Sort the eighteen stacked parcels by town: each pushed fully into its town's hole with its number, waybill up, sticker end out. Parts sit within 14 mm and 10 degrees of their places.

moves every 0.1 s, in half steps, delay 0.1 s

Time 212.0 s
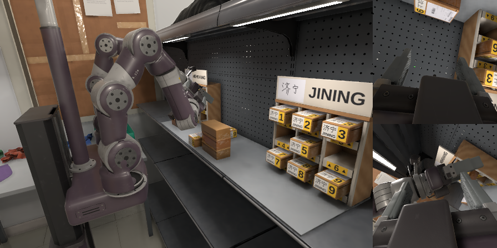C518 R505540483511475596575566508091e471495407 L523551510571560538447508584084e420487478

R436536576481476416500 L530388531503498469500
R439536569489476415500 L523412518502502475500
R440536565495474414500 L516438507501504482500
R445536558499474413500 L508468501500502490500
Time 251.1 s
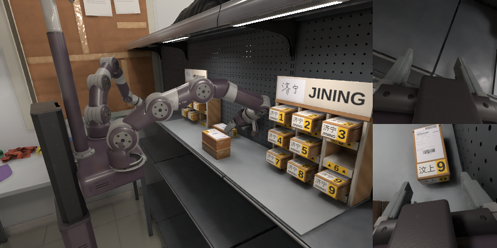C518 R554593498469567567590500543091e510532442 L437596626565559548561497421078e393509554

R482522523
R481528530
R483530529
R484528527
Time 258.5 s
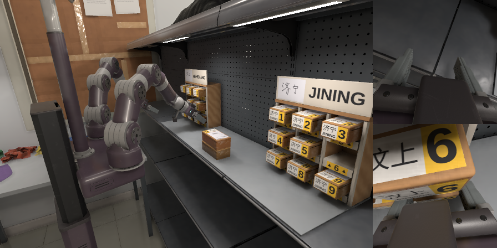C518 R517595555569566531541501409078e459520481 L437596626565559548561497421078e393509554

hold
hold
R480498487
R458498479
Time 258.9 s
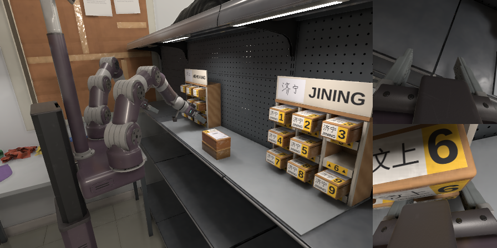C518 R517595555569566531541501409078e457521479 L437596626565559548561497421078e393509554

R443498473500498500500
R432498473499496504500
R422490493505490519500
R416478519514482534500
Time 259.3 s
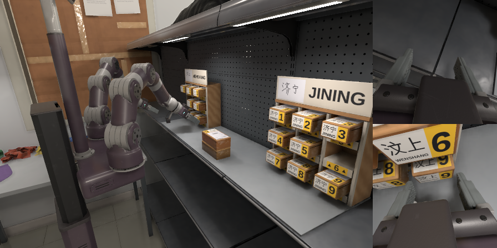C518 R504595550566567533543502410078e451515474 L437596626565559548561497421078e393509554

R420454542528478542500
R427428561542478545500
R437402570552480542500
R449386570557484535500
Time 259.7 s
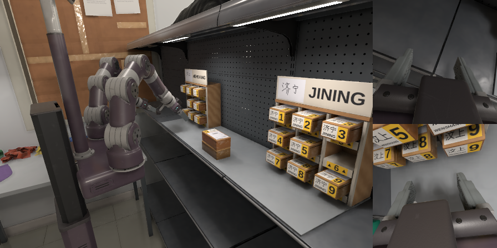C518 R487583561538572558551536422078e451506467 L437596626565559548561497421078e393509554

R466374563559488526500
R485366555562494520500
R508364543563502511500e502506475
R530362533564510507500
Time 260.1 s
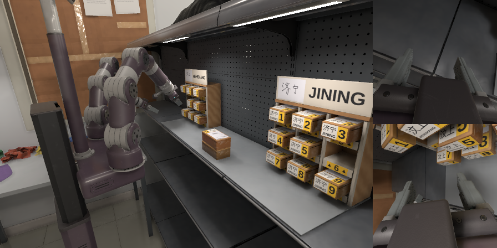C518 R481557574522546586546573450078e451504461 L437596626565559548561497421078e393509554

R558366516563520501500
R575376499560530498500
R584396471552542495500
R588420446544552494500
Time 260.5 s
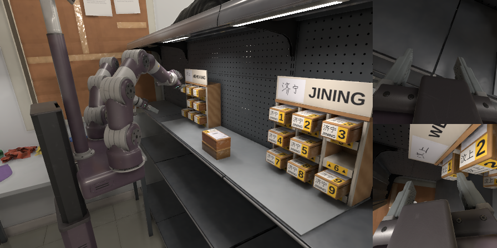C518 R494530577537505593539590479078e451505460 L437596626565559548561497421078e393509554

R580456421527560493500
R572482402515566495500
R565510393502568498500
R562528390492570499500
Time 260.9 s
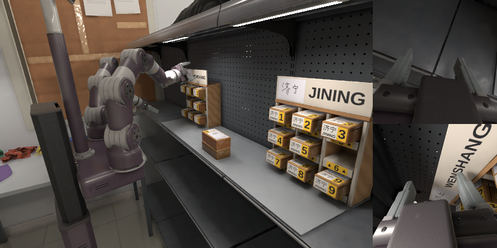C518 R510523560572489568533592479078e449503458 L437596626565559548561497421078e393509554

R560542390483570505500
R556552391477568510500
R550558392474566515500
R544564393473564519500
